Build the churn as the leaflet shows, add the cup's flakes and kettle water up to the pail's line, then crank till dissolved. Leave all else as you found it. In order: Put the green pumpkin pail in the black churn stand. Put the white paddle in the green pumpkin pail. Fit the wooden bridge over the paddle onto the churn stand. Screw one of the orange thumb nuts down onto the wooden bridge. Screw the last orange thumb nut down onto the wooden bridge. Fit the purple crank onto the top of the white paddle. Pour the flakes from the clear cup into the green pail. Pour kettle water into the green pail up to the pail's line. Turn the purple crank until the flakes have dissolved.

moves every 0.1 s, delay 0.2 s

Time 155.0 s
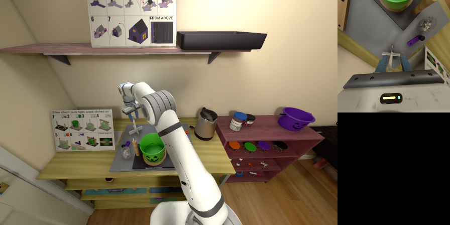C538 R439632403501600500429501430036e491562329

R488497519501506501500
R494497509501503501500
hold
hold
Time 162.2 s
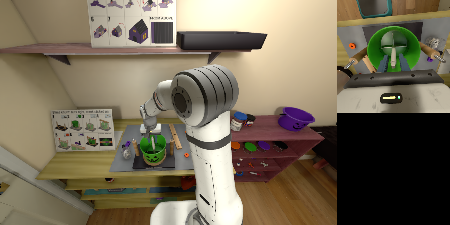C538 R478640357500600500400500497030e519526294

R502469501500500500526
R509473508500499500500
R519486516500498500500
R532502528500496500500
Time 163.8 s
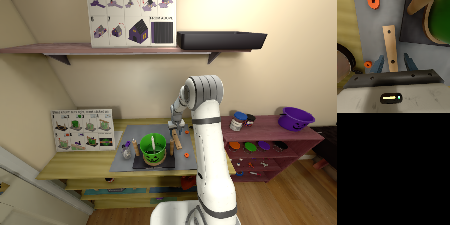C538 R516666390499600499403499478056e528541325

hold
hold
hold
hold
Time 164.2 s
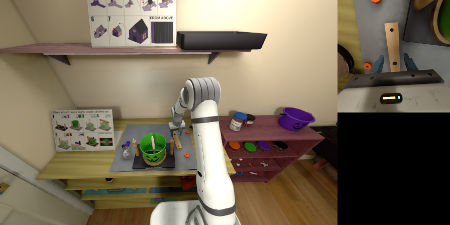C538 R517668391500600500403500477056e528543326

R500507500
R501514501500501500500
R501521501
R500522501
R500519499
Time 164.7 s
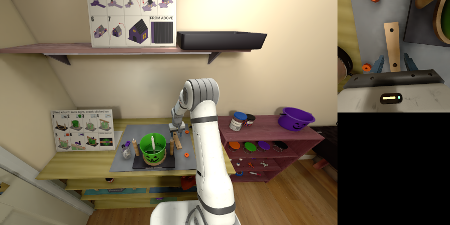C538 R517673392500600500403500478056e528545329

R500513499
R500506500
hold
R500500500
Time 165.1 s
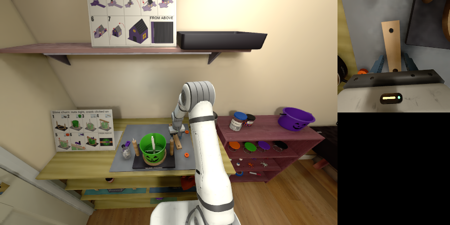C538 R517679392500600500403500478056e527548332

R500500499500500500473
hold
hold
hold
hold
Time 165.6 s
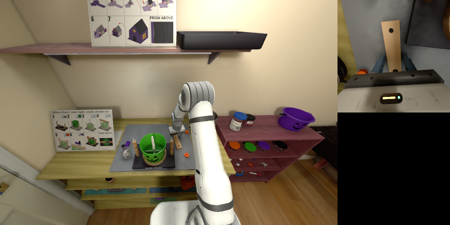C538 R517679392500600500403500478042e527548332

hold
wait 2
R500491500
R500480500
R500463500500499500500
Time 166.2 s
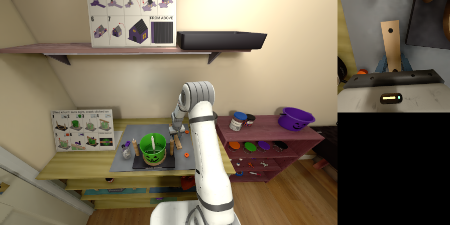C538 R517678391500600500403500478037e527548332

R498452498500497500500
R494450494500490500500
R489457489500483500500
R485465484500476500500
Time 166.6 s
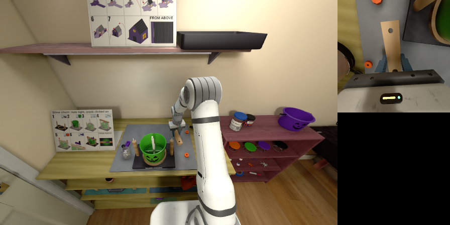C538 R516661391500600500404500472037e528539322

R482470482500471501500
R481473480500469501500
R481473481500469500500
R480473481500469500500
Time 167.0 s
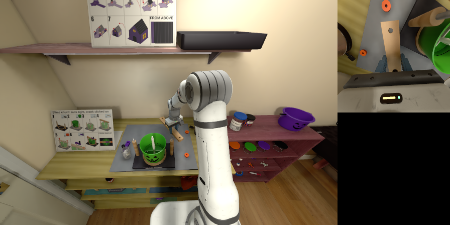C538 R509647384500600500422500437037e527532311

R480473481499469500500
R481473480499469500500
R481473481500469500500
R481474481500469501500
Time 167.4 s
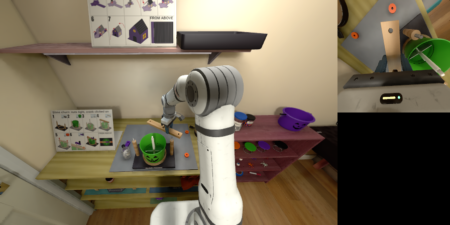C538 R501636376500600500457500410037e526527301

R482475482500471501500
R485480485499477500500
R490486490500485500500
R495493496500492500500
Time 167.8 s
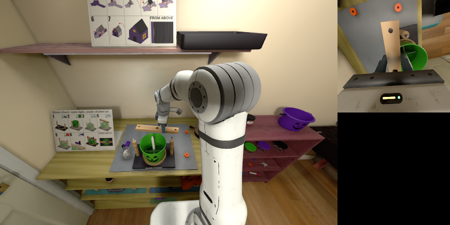C538 R494627368500600500496500400037e526524293

hold
hold
R500500500
hold
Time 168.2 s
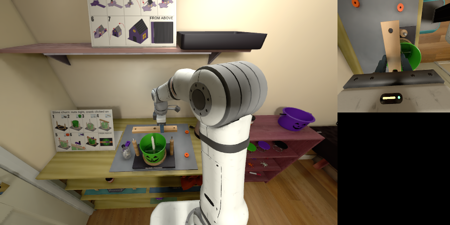C538 R493625367500600500503500400037e526523291

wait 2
R498500495
R496500488
R494499481
R492499477500501501500
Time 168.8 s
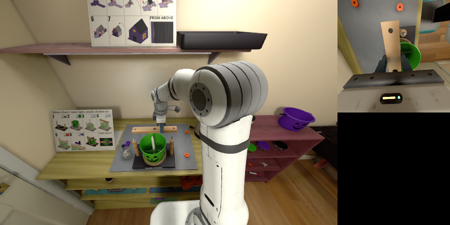C538 R492625365500600500503500400037e526523290

R494502481
R496506488
R498509495
R499511498
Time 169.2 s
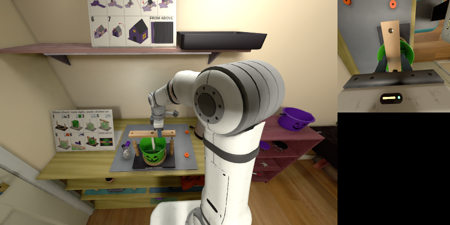C538 R489626358500600500502500400037e527522285

R500510500
R500508500
R500505500
hold
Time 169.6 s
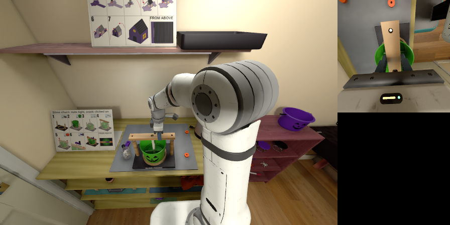C538 R489630357500600500502500400037e526522287

hold
R500499500
hold
R500503500
R500507500
R500511500
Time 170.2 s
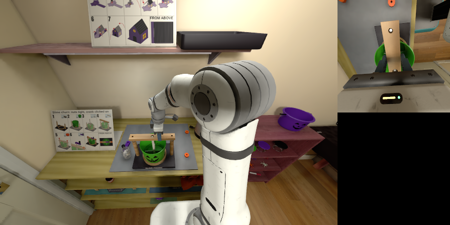C538 R489631357500600500502500400037e526522287

R500512500
R500512500
R500509500
R500505500
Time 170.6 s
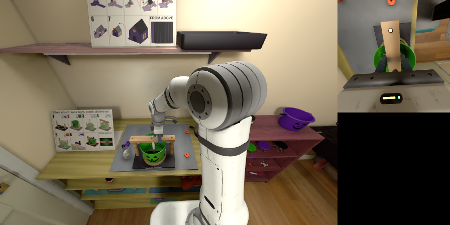C538 R489636357500600500502500400037e525523290

hold
hold
R500500500500500500517
R500499500
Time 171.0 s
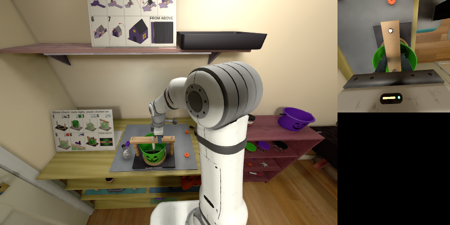C538 R489637358500600500502500400037e524523290

hold
hold
hold
R500494500
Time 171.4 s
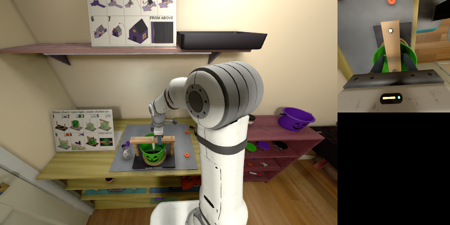C538 R489637358500600500502500400054e524523290

R501487499
R504477499500498500500
R509471500500495500497
R526473500500486500500
R542479499499478500500
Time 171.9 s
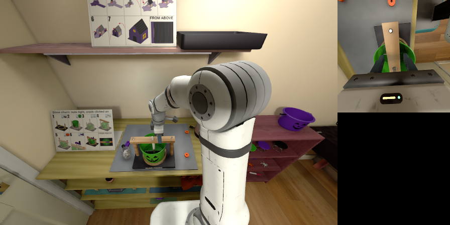C538 R490631357500600500504500400054e527522286

R552486498499472500500
R553492498500470500500
R548503498500469499500
R542515498500469499500
